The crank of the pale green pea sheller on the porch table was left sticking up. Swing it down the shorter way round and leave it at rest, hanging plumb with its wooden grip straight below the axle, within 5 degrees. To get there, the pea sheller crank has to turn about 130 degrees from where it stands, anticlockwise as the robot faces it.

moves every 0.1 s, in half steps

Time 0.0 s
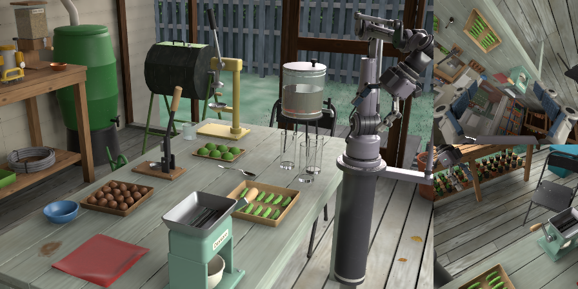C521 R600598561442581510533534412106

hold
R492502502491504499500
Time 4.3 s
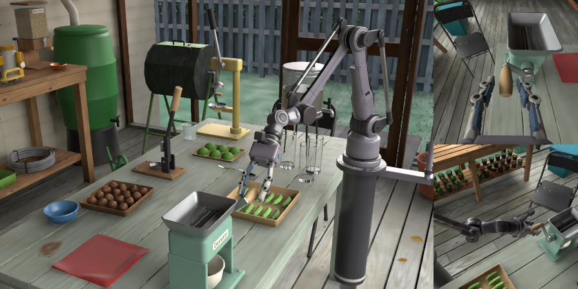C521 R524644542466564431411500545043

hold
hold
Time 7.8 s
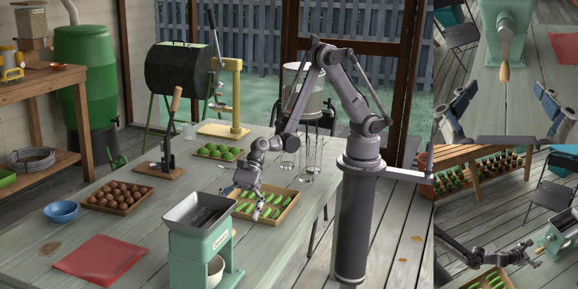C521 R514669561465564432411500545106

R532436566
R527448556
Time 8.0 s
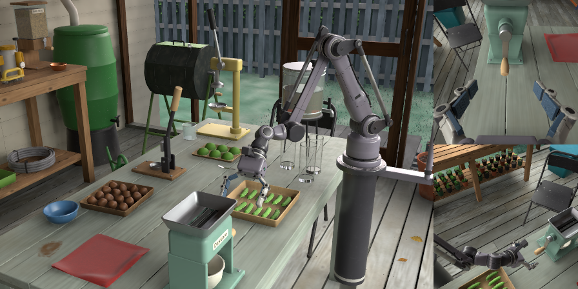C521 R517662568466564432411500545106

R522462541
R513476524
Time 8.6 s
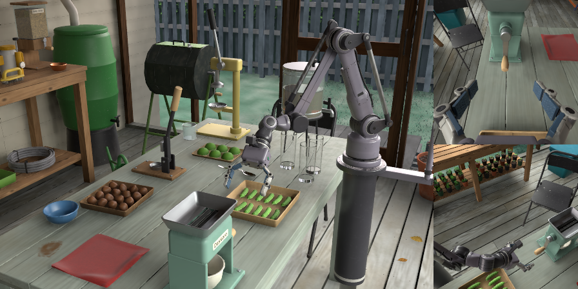C521 R520658572465564431411500545106

hold
hold
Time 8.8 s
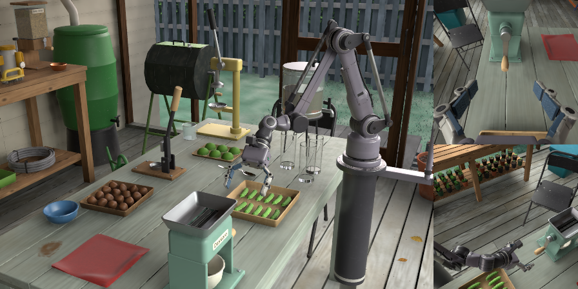C521 R520658572465564431411500545106

hold
hold
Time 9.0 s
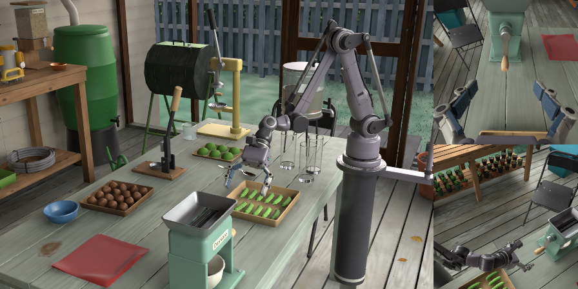C521 R520658572465564431411500545106

hold
hold
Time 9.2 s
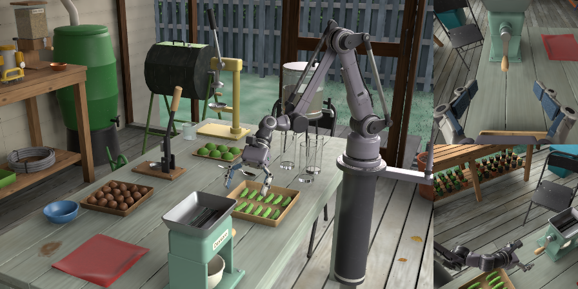C521 R520658572465564431411500545106

done
